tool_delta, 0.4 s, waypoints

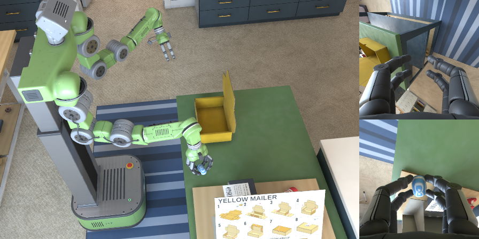R 26 1430 870, 17 97 -16, 90 -8 44, 20, tips 19 -18 145, 18 18 146, -18 21 145, -18 -20 146. L -127 1436 1637, 33 82 -47, -11 53 84, 33, tips 18 24 146, 18 -24 147, -18 -24 146, -18 24 146. Base. Camera 2350, -4 78 63, 100 5 0

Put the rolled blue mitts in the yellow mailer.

R610533471487499482486t500506498i500489497m500490497r500512496 L499499497500500500499i500499500m500500500r500500500 B500500500
